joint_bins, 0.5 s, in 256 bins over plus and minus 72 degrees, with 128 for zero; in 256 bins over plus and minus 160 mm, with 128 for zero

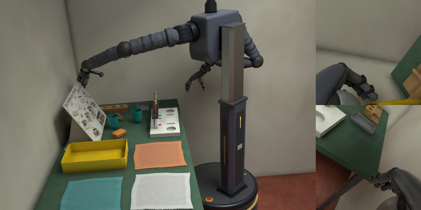R joints -21 29 -40 132 4 -61 4, 249 -60 78, 0 0 -100, 71 70 0, 96, tips 15 -12 123, 21 106 124, 4 106 125, -13 107 122, -28 104 102. L joints 75 55 -103 39 141 -31 -93, 665 586 184, 30 36 -88, -77 64 0, 6, tips 16 -35 124, 24 -54 125, 6 -58 126, -10 -41 59, -22 -41 54. Torso joints 833. Base. Camera -1300 1572 906, 71 -59 -38, -66 -75 -7

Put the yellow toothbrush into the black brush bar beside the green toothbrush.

128 128 128 128 128 128 128 255 128 128 128 128 128 128 128 128 128 128 128 128 128 128 128 140 136 122 142 117 127 140 0 127 128 128 127 129 127 128 128 128 128 128 128 128 128 127 128 128 128 128
